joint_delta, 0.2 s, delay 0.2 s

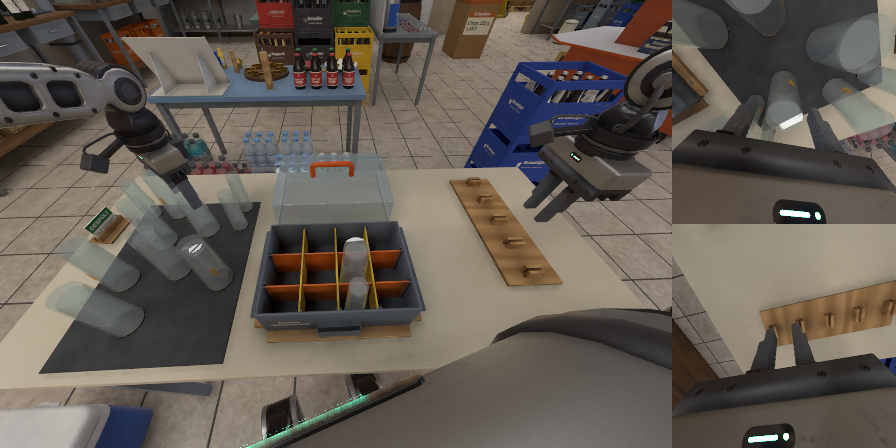R joints 80 109 -75 124 -84 92 -59, 257 -453 172, 1 0 -100, 96 -28 1, 22. L joints 104 23 -119 67 112 -75 -19, 557 170 127, 0 0 -100, 83 55 0, 69. Torso joints 392. Base. Head -19 50. Camera 113 -25 460, 60 -20 -77, -32 -95 0

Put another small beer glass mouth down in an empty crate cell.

L495500501500497504497466
